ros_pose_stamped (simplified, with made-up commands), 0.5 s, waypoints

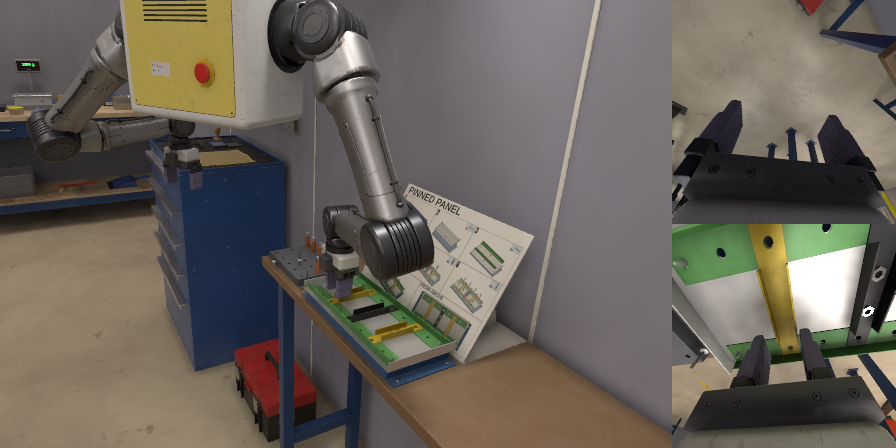R 191 -183 63, 0 0 -100, -50 -86 0, 38. L 264 410 210, 0 0 -100, 0 -100 0, 94. Base. Camera -724 -710 625, 81 48 -35, 52 -85 3
right_pose: {position: {x: 0.1912, y: -0.1834, z: 0.0634}, orientation: {x: -0.965, y: 0.261, z: -0.002, w: 0.002}}
right_gripper: {position: 0.0383}
left_pose: {position: {x: 0.2640, y: 0.4101, z: 0.2101}, orientation: {x: 1.000, y: 0.000, z: 0.000, w: 0.000}}
left_gripper: {position: 0.0940}
base: {forward: 0.0000, left: 0.0000, turn_left: 0.000}

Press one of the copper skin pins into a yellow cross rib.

right_pose: {position: {x: 0.3118, y: -0.0905, z: 0.1074}, orientation: {x: -0.965, y: 0.261, z: -0.002, w: 0.002}}
right_gripper: {position: 0.0283}
left_pose: {position: {x: 0.2645, y: 0.4107, z: 0.2106}, orientation: {x: 1.000, y: 0.000, z: 0.000, w: 0.000}}
